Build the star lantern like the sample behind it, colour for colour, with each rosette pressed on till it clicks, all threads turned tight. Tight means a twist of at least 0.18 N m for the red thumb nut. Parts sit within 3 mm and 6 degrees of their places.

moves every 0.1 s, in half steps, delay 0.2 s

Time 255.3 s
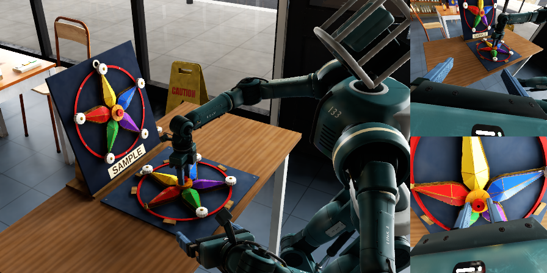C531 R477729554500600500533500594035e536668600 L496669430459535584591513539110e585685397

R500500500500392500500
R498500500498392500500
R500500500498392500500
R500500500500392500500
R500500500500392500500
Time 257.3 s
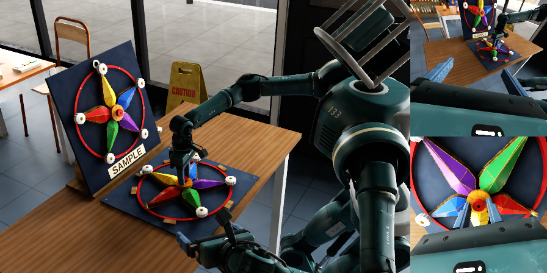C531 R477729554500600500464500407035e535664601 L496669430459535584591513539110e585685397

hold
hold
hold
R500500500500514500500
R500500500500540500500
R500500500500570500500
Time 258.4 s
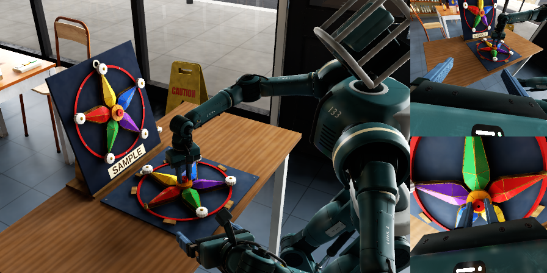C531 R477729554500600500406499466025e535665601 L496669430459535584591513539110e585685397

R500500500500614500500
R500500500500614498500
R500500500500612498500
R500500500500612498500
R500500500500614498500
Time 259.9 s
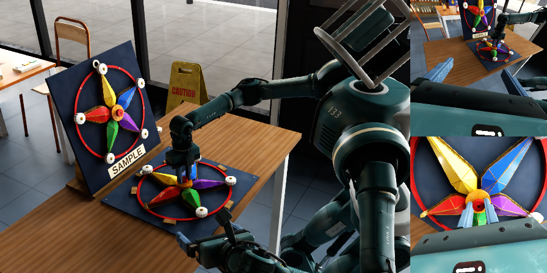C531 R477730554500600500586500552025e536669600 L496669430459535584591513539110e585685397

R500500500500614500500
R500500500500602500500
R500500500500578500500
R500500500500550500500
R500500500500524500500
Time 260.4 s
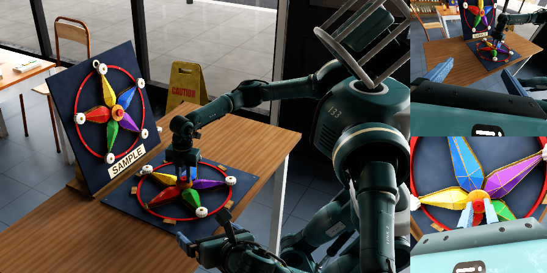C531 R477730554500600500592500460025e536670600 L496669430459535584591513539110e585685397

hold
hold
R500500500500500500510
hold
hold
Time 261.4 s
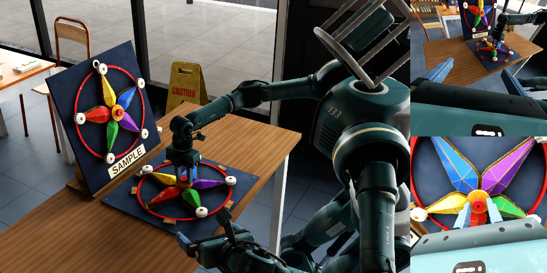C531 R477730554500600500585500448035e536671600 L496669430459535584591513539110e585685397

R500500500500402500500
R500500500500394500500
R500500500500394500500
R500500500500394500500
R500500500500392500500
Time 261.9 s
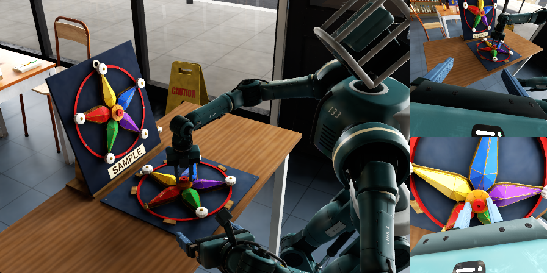C531 R477730554500600500597500525035e536669600 L496669430459535584591513539110e585685397

R500500500500392500500
R500500500500392500500
R500500500500392500500
R500500500500392500500
R500500500500392500500
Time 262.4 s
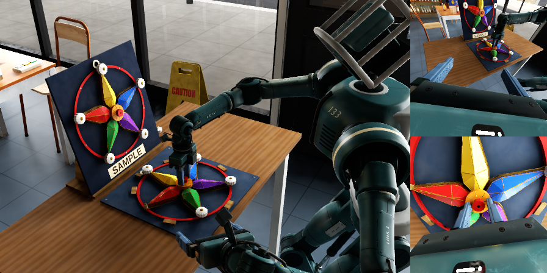C531 R477730554500600500535500594035e536668600 L496669430459535584591513539110e585685397

R500500500500392500500
R500500500500392500500
R500500500498390500500
R500500500498392500500
R500500500500392500500
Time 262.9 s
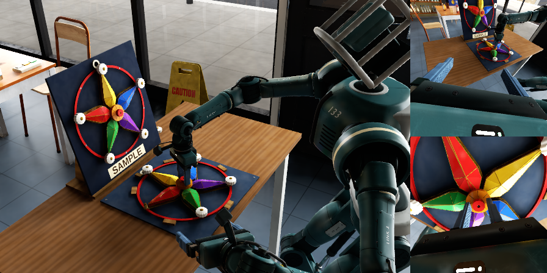C531 R477730554500600500441500581035e535666600 L496669430459535584591513539110e585685397

R500500500500392500500
R500500500500392500500
R500500502500392500500
R500500500500392500500
R500500500500392500500
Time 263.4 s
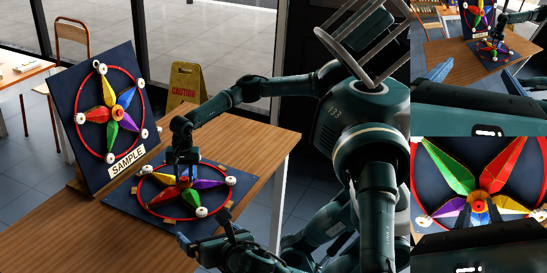C531 R477730554500600500401500487035e535665601 L496669430459535584591513539110e585685397

R500500500500396500500
R500498500500414500500
R500500500500438500500
R500500500500466500500
hold
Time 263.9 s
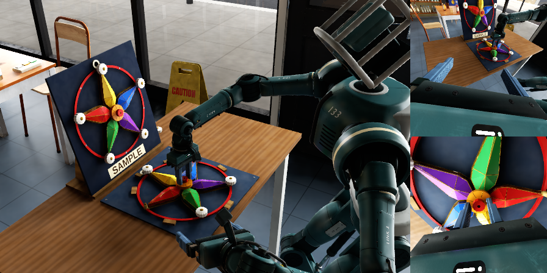C531 R477730554500600500438500422035e535665601 L496669430459535584591513539110e585685397

R500500500500498500500
R500500500500500500481
hold
hold
hold
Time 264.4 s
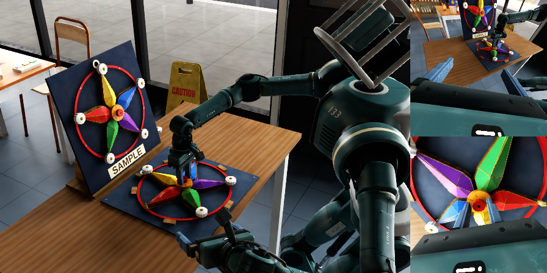C531 R477730554500600500446500416031e535664601 L496669430459535584591513539110e585685397

hold
hold
R500500500500504500500
R500500500500526500500
R500500500500552500500
R500500500500580500500
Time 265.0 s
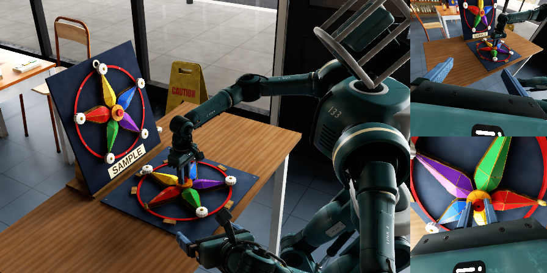C531 R477730554500600500444500417025e535664601 L496669430459535584591513539110e585685397

R500500500500598500500
R500500500500606500500
R500500500500608500500
R500500500500608500500
R500500500500608500500
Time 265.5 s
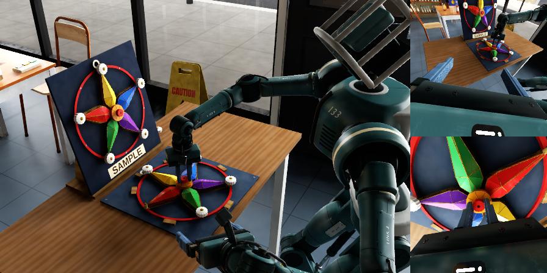C531 R477730554500600500402500482025e535665601 L496669430459535584591513539110e585685397

R500500500500608500500
R500500500500608500500
R500500500500608498500
R500500500500608498500
R500500500500608500500
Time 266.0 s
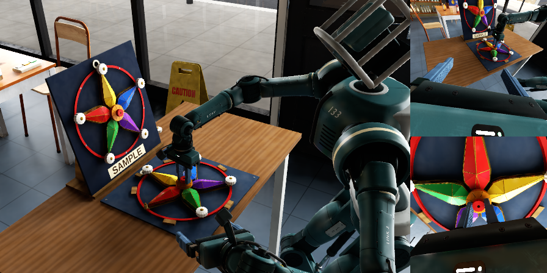C531 R477730554499600500430500571025e535666601 L496669430459535584591513539110e585685397

R500500500500610500500
R500500500500608498500
R500500500500608498500
R500500500500608500500
R500500500500608500500
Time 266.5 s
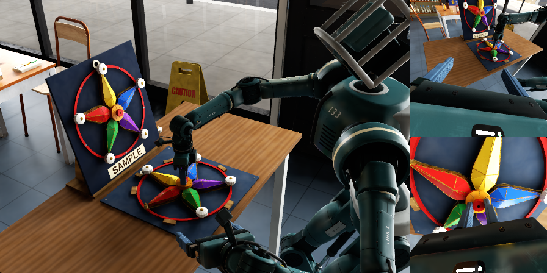C531 R477730554500600500520500598025e535667601 L496669430459535584591513539110e585685397

R502500500500608500500
R500500500500608500500
R500500500500608500500
R500500500500608500500
R500500500500608500500
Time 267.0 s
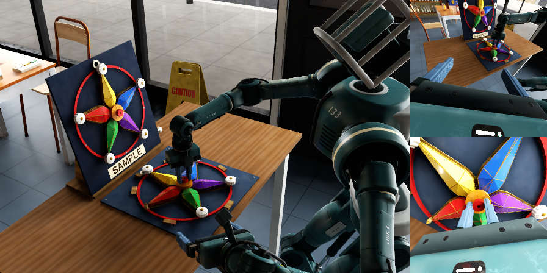C531 R477730554500600500592500539025e536669601 L496669430459535584591513539110e584685397

R500500500500606500500
R500500500500588500500
R500500500500564500500
R500500500500534500500
hold
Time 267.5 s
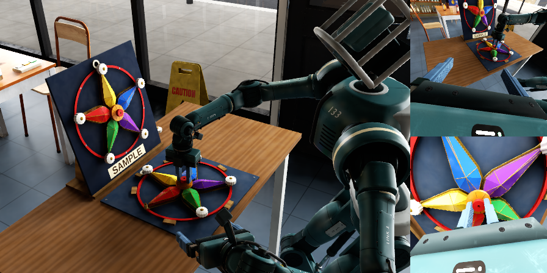C531 R477730554499600500589500454025e536670600 L496669430459535584591513539110e585685397

hold
R500500500500500500510
hold
hold
hold
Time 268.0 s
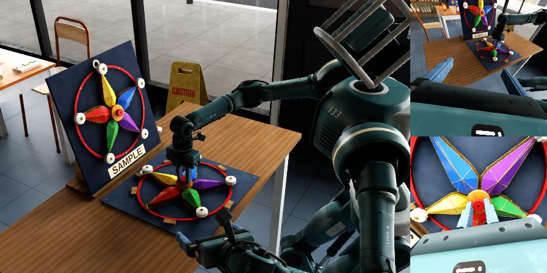C531 R477730554499600500584500446030e536671600 L496669430459535584591513539110e585685397

R500500500500496500500
R500500500500474500500
R500500500500448500500
R500500500500420500500
R500500500500402500500
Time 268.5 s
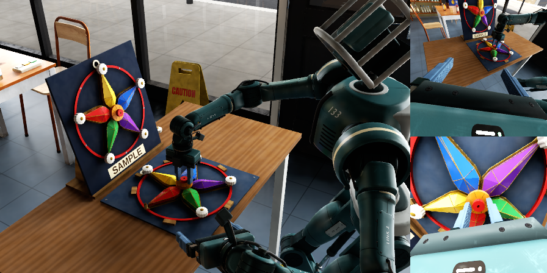C531 R477730554499600500590500456035e536671600 L496669430459535584591513539110e585685397

R500500500500394500500
R500500500500392500500
R500500500500392500500
R500500500500392500500
R500500500500392500500
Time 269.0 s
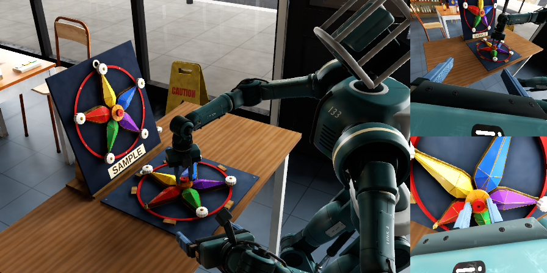C531 R477730554500600500590500543035e536669601 L496669430459535584591513539110e585685397

R500500500500392500500
R500500500500392500500
R500500500500392500500
R500500500500392500500
R500500500500392500500
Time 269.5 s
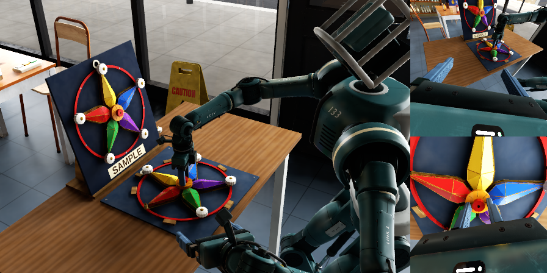C531 R477730554500600500515500599035e536667601 L496669430459535584591513539110e585685397

R500500500498392500500
R500500500498392500500
R500500500500394500500
R500500498500392500500
R500500498500392500500
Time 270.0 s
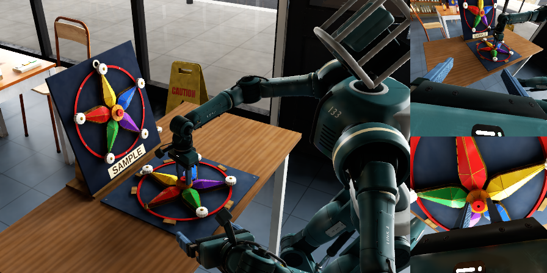C531 R477730554500600500427500568035e535666601 L496669431459535584591513539110e585685397

R500500500500392500500
R500500502500392500500
R500500500500392500500
R500500500500392500500
R500500500500394500500
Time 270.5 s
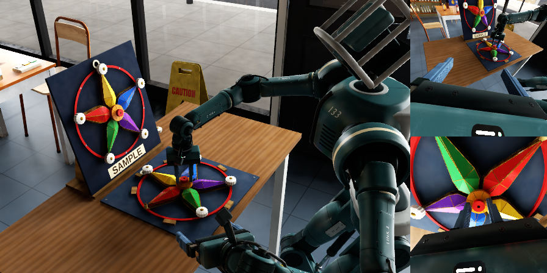C531 R477730554500600500402500478035e535665601 L496669430459535584591513539110e585685397

R500500500500412500500
R500500500500438500500
R500500500500466500500
hold
hold
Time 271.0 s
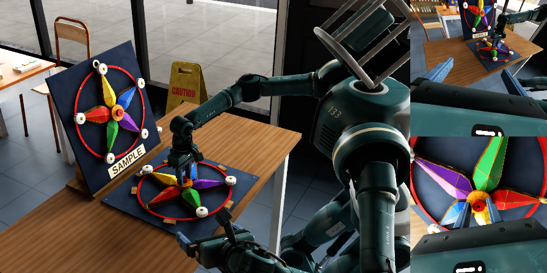C531 R477730554500600500444500417035e535664601 L496669430459535584591513539110e585685397

R500498500500500500481
hold
R500500500
hold
R500500500500506500500
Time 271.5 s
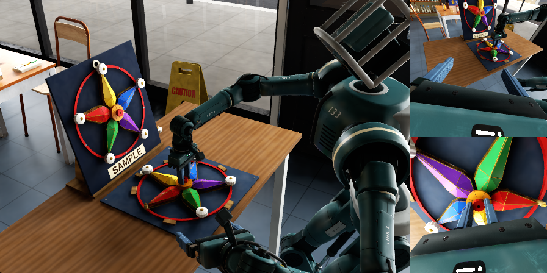C531 R477730554500600500446500416026e535664601 L496669430459535584591513539110e585685397

R500500500500528500500
R500502500500554500500
R500502500500580500500
R500502500500600500500
R500502500500608500500
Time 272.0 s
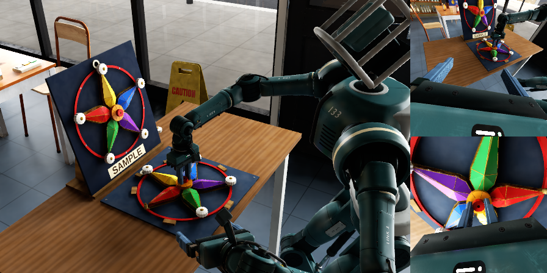C531 R477730554500600500426500433025e535664601 L496669430459535584591513539110e585685397

R500502500500610500500
R500502500500610500500
R500502500500612500500
R500502500500612500500
R500502500500610500500
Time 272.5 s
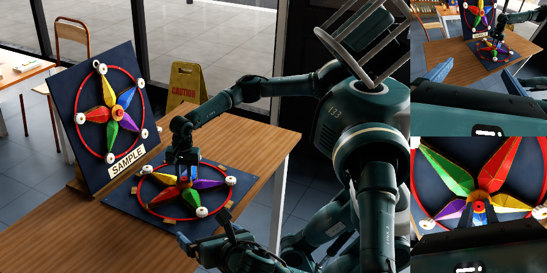C531 R477730554500600500403500524025e535665600 L496669430459535584591513539110e585685397

R500502500500610500500
R500502500500610500500
R500502500500610500500
R500502500500610500500
R500502500500612500500
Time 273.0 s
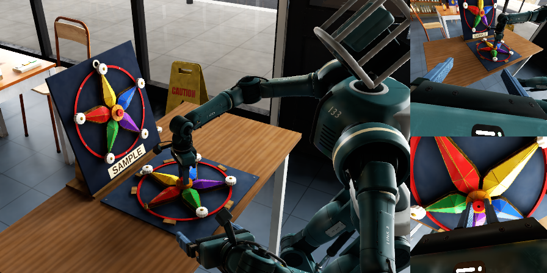C531 R477730554500600500467500594025e535667601 L496669430459535584591513539110e585685397

R502502500500612500500
R502502500500612500500
R502502500500606500500
R500502500500588498500
R500502500500566498500
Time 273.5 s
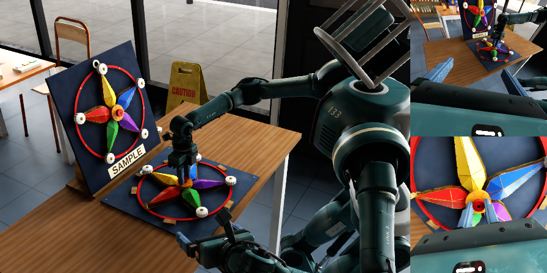C531 R477730554499600500562500579025e536668601 L496669430459535584591513539110e584685397

R500502500500536500500
R500502500500514500500
hold
hold
R500502500500502500510
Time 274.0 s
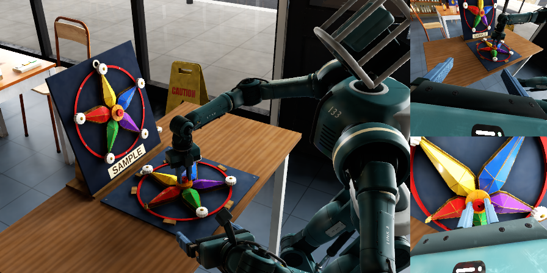C531 R477730554500600500587500550025e536669601 L496669430459535584591513539110e585685397

hold
hold
hold
hold
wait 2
R500484500
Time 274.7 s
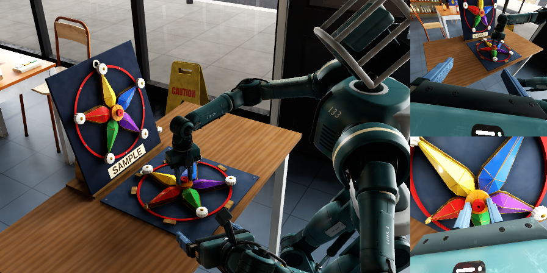C531 R477730554500600500587500549035e536669601 L496669430459535584591513539110e585685397

R500468502
R508446519
R521436538
R533446564
R543468582
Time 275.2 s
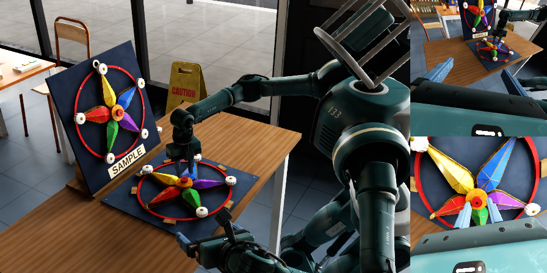C531 R478722556499600500587501549035e536666603 L496669430459535584591513539110e585685397

R548484592
R546490584
R535494562
R521496538
R508498519
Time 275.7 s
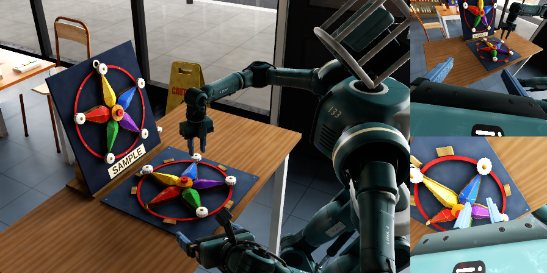C531 R489715577499600500587501549035e546662624 L496669431459535584591513539110e584685397

hold
hold
hold
B501499500
B503496504
R500500500 B508489510
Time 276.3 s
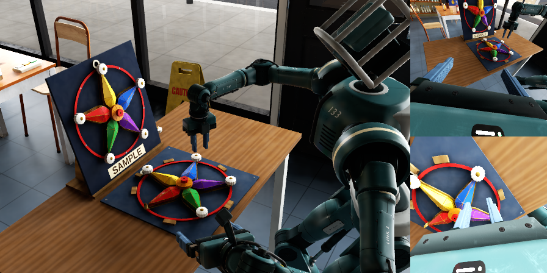C531 R491715581500600500587501549035e549662629 L496669430459535584591513539110e584685397

B513481517
B519474523
B522470527
B524468529
B524468530
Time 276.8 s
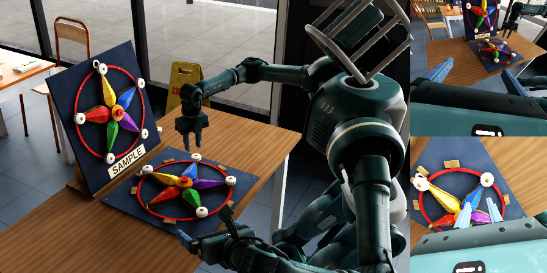C531 R482715583500600500584501554035e540662633 L496669433454535582589513544110e586685403

B522470528
B519474524
B515480518
B509488511
hold
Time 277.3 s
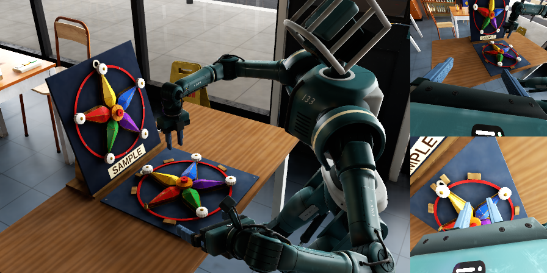C531 R467715586500600500579500562035e518662641 L495669438446535577584513553110e587685418

hold
hold
hold
hold
hold
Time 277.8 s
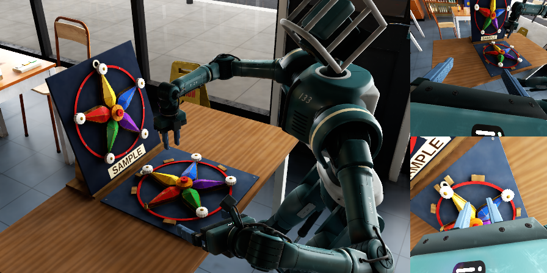C531 R465715586500600500578500563035e514662643 L495669439445535576583513554110e587685420

R500500502
R504502516
R506504534502496502500
R509506557508488508500
R509508578515480513518
R509508586518476516500
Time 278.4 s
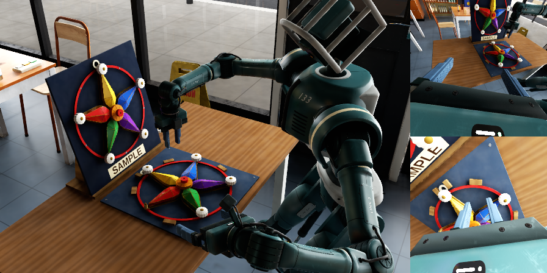C531 R465715591499600501577501564035e516662645 L495669439445535576583513554110e587685420

R507508587519472518500
R503510585519472520500
R499508584517472521500
R494508583515472521500
R490508584516472523500
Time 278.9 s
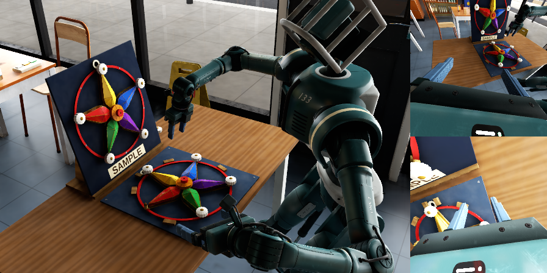C531 R467718613480597515560500580053e527661659 L495669439445535576583513554110e587685420

R484508584514474524500
R477506581512474524500
R468506577512472524500
R464506576510472526500
R461508572508472527500
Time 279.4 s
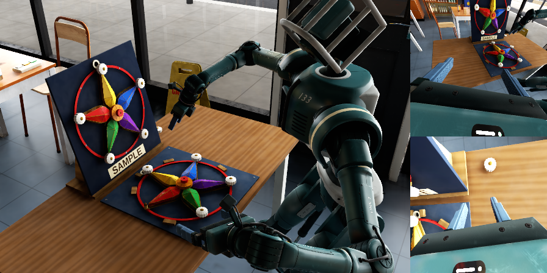C531 R463719634456588518538500592053e542660671 L495669439445535576583513554110e587685420

R458512569506474527500
R451524564506474525500
R451536554503478524500
R460538534502486516500e488508494
R474534512
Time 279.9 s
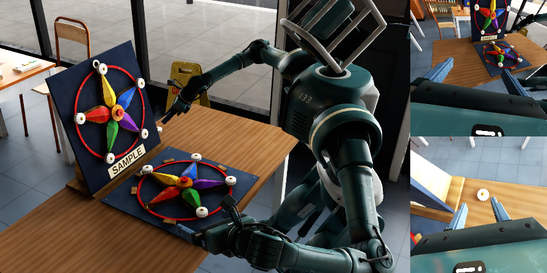C531 R451723652434574510514500599053e553660676 L495669439445535576583513554110e587685420

R484520502500498502500
R494514499
hold
R498502500
hold
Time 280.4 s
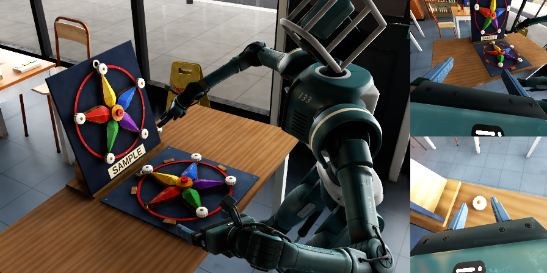C531 R446730656430571507510500600053e550662675 L495669439445535576583513554110e587685420

hold
hold
R494504499
R487512499
R482524500
R480532502498500500493
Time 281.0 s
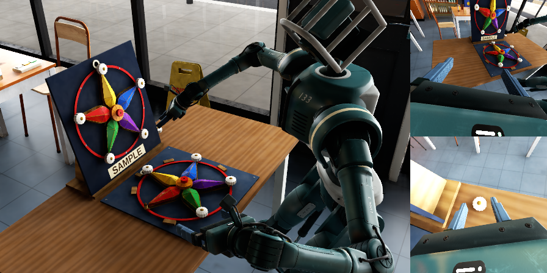C531 R445730656430571507510500600053e549662675 L495669439445535576583513554110e587685420

R484530502
R492522502
R498512500
R500506500
hold
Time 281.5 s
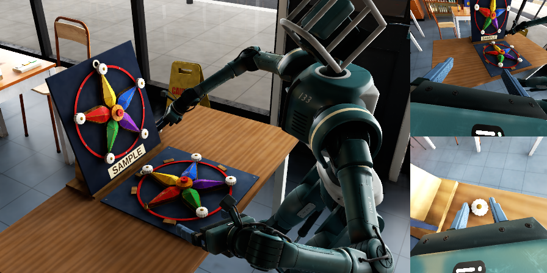C531 R441737656430571506510501600046e545666672 L495669439445535576583513554110e587685420

hold
R500500500500500500481
hold
hold
hold
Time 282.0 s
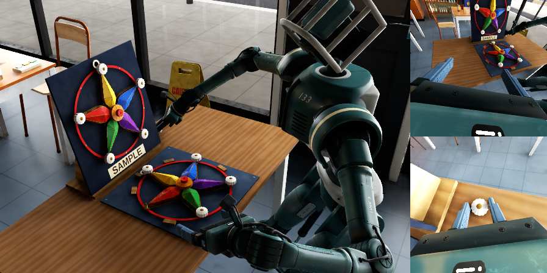C531 R441738656429571506510501600037e545666672 L495669439445535576583513554110e587685420

hold
hold
R500484500
R502464500
R510434491500498500500
R526422478500496500500
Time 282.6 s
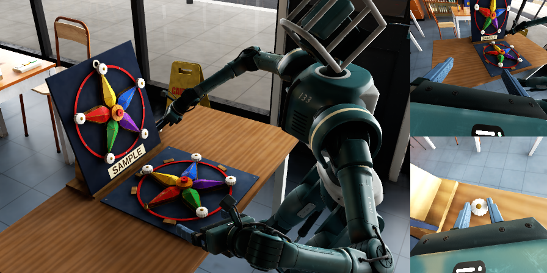C531 R441736656429571507510501599036e545666672 L495669439445535576583513554110e587685420

R552436459500492500500
R575462442500486500500
R587484431500484500500
R588496425500482500500
R579502414500482500500
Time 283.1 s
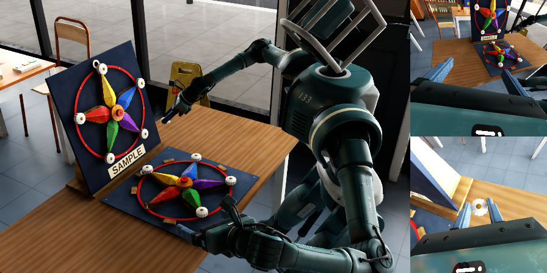C531 R454721646429570502503500600036e555659677 L495669439445535576583513554110e587685420

R567502405500482498500
R548502395500482498500
R530502387500480498500e458512487
R512504382498482500500e437518477
R498500382498482500500
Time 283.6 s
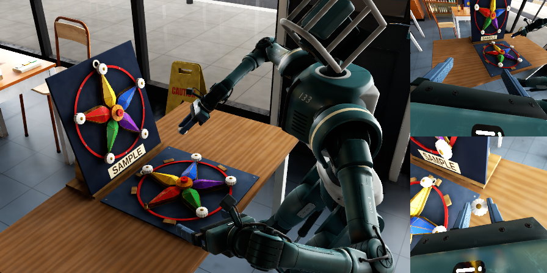C531 R471721622430571491487500599036e560659679 L495669439445535576583513554110e587685420

R488502384500482500500
R478500386500482500500
R472502385500482500500
R470500386500480500500e417520435
R470500388500482500500e423514431
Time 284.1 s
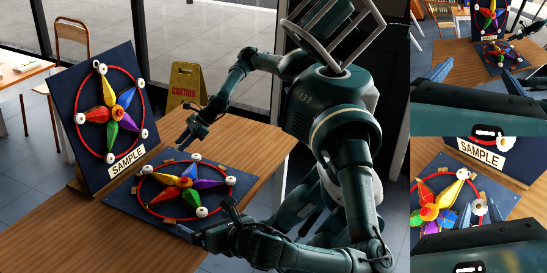C531 R469721592432571479471500596036e541665670 L495669439445535576583513554110e587685420

R470500388500482500500e428512426
R470500386498482500500e433510421
R468500388498482500500
R470500388500482500500
R470500388500482500500
